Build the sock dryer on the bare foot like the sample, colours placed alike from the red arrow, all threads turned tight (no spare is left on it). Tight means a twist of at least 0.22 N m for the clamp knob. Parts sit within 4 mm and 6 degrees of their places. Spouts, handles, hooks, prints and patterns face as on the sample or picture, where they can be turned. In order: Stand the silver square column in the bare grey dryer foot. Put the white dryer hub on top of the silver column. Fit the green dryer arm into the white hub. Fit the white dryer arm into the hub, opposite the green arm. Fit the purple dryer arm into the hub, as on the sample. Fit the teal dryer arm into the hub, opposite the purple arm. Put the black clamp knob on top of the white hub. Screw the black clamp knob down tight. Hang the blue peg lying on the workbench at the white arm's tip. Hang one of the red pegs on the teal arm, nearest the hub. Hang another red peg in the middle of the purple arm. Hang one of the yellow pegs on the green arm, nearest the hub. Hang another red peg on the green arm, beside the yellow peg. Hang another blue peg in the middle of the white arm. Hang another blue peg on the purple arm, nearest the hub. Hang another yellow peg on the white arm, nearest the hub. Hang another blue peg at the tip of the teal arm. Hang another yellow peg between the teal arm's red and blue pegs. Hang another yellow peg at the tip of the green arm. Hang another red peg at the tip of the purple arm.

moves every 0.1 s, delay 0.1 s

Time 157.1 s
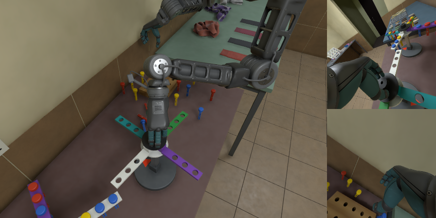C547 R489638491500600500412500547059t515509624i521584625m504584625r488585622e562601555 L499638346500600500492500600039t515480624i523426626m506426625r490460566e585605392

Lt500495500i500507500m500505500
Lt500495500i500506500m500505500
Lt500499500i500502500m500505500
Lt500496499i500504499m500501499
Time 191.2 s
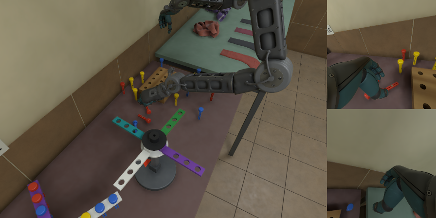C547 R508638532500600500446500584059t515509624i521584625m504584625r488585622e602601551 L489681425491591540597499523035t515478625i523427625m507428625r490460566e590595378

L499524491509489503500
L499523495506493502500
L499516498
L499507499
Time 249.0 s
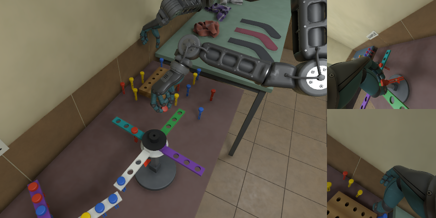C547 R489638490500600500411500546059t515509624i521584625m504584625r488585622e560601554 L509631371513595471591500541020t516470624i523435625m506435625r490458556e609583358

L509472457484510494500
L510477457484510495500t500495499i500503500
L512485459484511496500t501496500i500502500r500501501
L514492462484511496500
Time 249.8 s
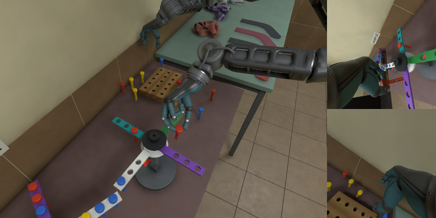C547 R489638490500600500411500546059t515509624i521584625m504584625r488585622e560601554 L520620338509570429599500512020t515471625i523436625m507435625r490458558e623558346

L517520480488509499500
L512519486492506500500
L506512493496503500500
L503506498
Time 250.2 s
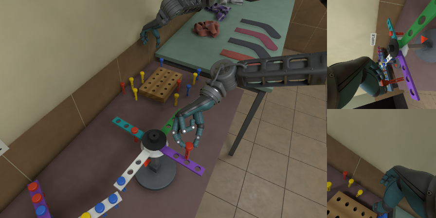C547 R489638490500600500411500546059t515509624i521584625m504584625r488585622e560601554 L526626330501558419600500501020t515471625i523436625m507435625r490458558e626554346

L500501499
hold
hold
hold
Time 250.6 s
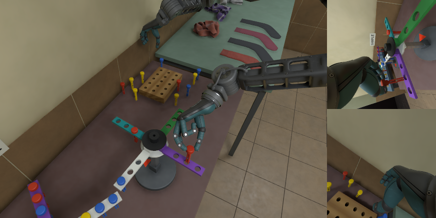C547 R489638490500600500411500546059t515509624i521584625m504584625r488585622e560601554 L526627330501558418600500501020t515471625i523436625m507435625r490458558e626555346

hold
L499503501
L499506502501501500500
L499509502
L499511501
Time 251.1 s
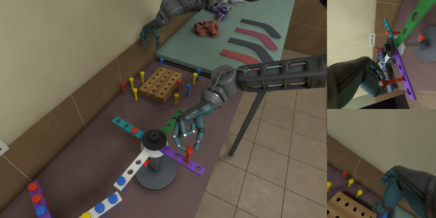C547 R489638490500600500411500546059t515509624i521584625m504584625r488585622e560601554 L526629331500558419600500500020t515471625i523436625m507435625r490458558e626556346

L500518501
L500524500
L500526501
L500525500e495515505
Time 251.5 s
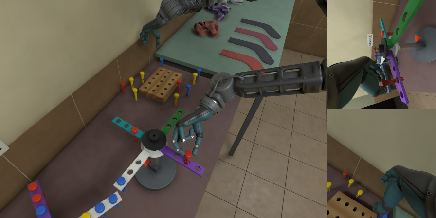C547 R489638490500600500411500546059t515509624i521584625m504584625r488585622e560601554 L526638331500558419600500500020t515471625i523436625m507435625r490458558e625562349

L500520500t501495499m499503499
L500513500t501496499i500501500m499502499
L500506500t500499500m500501500
Lt500501500i500499500m501499500
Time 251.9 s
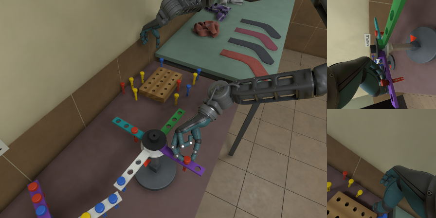C547 R489638490500600500411500546059t515509624i521584625m504584625r488585622e560601554 L526644331500558419600500500020t515471625i524435625m506435625r490458558e624566350

L500500500t500504500i500497500m501496500
Lt500505500i500495500m500494500
Lt500507500i500494500m500494500r500501504
Lr500501505
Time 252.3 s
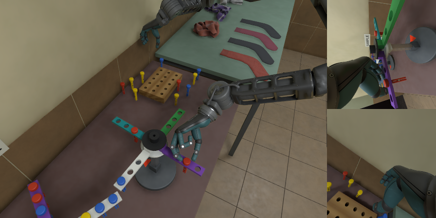C547 R489638490500600500411500546059t515509624i521584625m504584625r488585622e560601554 L526644331500558419600500500031t515476625i524430625m507429625r490458559e624566350

Lr500501505
Li500499500r500501504
hold
Lr500500502
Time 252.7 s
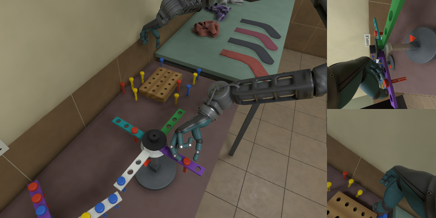C547 R489638490500600500411500546059t515509624i521584625m504584625r488585622e560601554 L526644331500558419600500500036t515479625i524428625m507428625r490460566e624566350

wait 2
L501492510501501500500
L501484522502502500500
L503482536506507500500
L504486544509511499500
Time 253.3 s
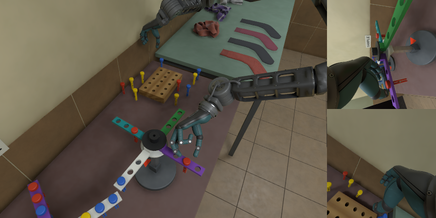C547 R489638490500600500411500546059t515509624i521584625m504584625r488585622e560601554 L526640336499560420600500498036t515479625i524428625m507428625r490460566e626562349

L504492548512515498500
L503497548513516498500
L502500547513516497500
L501501548513516496500
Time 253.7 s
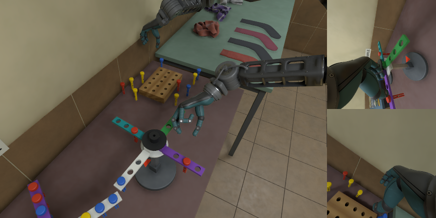C547 R489638490500600500411500546059t515509624i521584625m504584625r488585622e560601554 L527637356485572433598500478036t515479625i524428625m507428625r490460566e628556347

L500502551512516496500
L500503552512516496500
L500505553512516494500
L499507553512516493500
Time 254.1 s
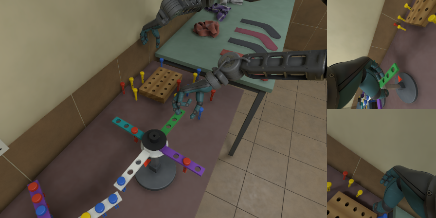C547 R489638490500600500411500546059t515509624i521584625m504584625r488585622e560601554 L526639377476583450590500457036t515479625i524428625m507428625r490460566e627557347

L499511555512516493500
L499515555511516493500
L499518553511516492500
L499520552510516491500
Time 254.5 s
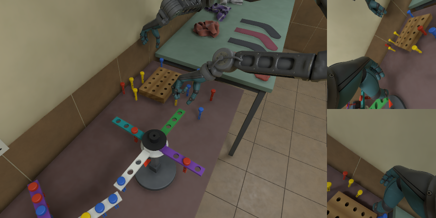C547 R489638490500600500411500546059t515509624i521584625m504584625r488585622e560601554 L526644400476592469579500438036t515479625i524428625m507428625r490460566e622567349

L499523550509516490500e469525506
L498527549509516490500
L497530545509516490500
L497533543508516489500
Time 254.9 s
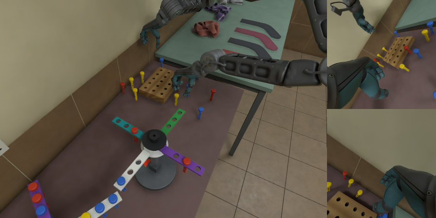C547 R489638490500600500411500546059t515509624i521584625m504584625r488585622e560601554 L525654420484598486563500422036t515479625i524428625m507428625r490460566e608577352

L496536540507516488500
L495538536507515489500
L496535527505512491500
L498528517503507494500
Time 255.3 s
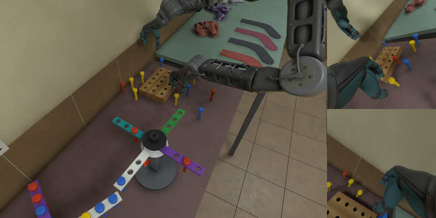C547 R488638490500600500411500546059t515509624i521584625m504584625r488585622e560601554 L524669436497600498545500411036t515479625i524428625m507428625r490460566e591585358

L500516508501503497500
L500507502
hold
L500500500
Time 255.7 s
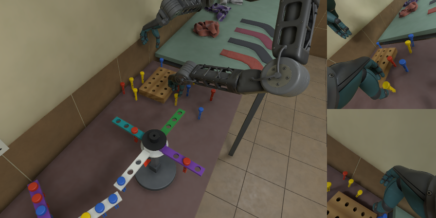C547 R489638490500600500411500546059t515509624i521584625m504584625r488585622e560601554 L524675439501600500541499409036t515479625i524428625m507428625r490460566e588587360

hold
hold
L500500500500501500500
hold
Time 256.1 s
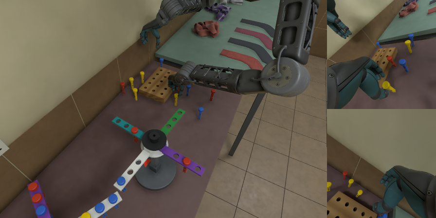C547 R489638490500600500411500546059t515509624i521584625m504584625r488585622e560601554 L524675439501600500541500409036t515479625i524428625m507428625r490460566e588587360

hold
hold
L500505500
L500510500
L500512500
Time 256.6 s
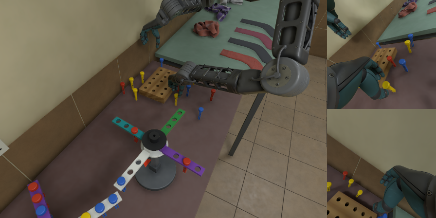C547 R489638490500600500411500546059t515509624i521584625m504584625r488585622e560601554 L523676439501600500540500409036t515479625i524428625m507428625r490460566e587587361

L500511500
L500507500
hold
L500500500
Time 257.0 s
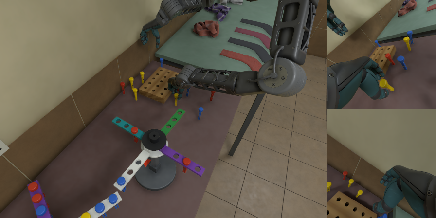C547 R489638490500600500411500546059t515509624i521584625m504584625r488585622e560601554 L523680439501600500541500409036t515479625i524428625m507428625r490460566e587588362

Lt500493500i500506500m500506500
Lt500497500i500502500m500501500
Lt500492498i500503499m500503499r500500499
Lt500494500i500505500m500505500r501500500
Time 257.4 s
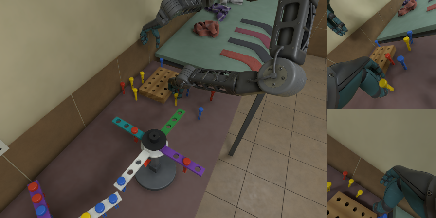C547 R489638490500600500411500546059t515509624i521584625m504584625r488585622e560601554 L524680439501600500541500409028t515474624i524431625m507431625r490460566e587588362

Lt500496500i500504500m500505500
Lt500498500i500504500m500504500r500500501
Lt500501500i500501500
Lt500496499i500502500r500500499
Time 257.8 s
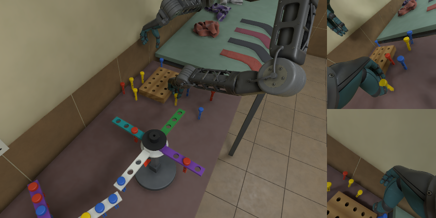C547 R489638490500600500411500546059t515509624i521584625m504584625r488585622e560601554 L523680439501600500541500409021t515471624i524435625m507435625r490460566e587588362

Lt501491498i499503499m499503499r500500497
hold
Li499504499m500504499r500500497
Lt500493498i500505499r500500497
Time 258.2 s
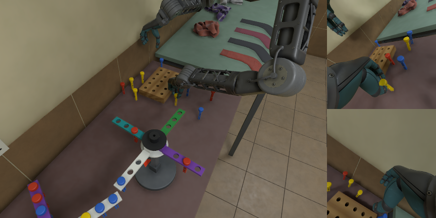C547 R489638490500600500411500546059t515509624i521584625m504584625r488585622e560601554 L523680439501600500541500409019t515469624i523435625m506436625r490459563e587588362

Lr500500497
Lr500500497
hold
Lr500499497
L500494498501499500500
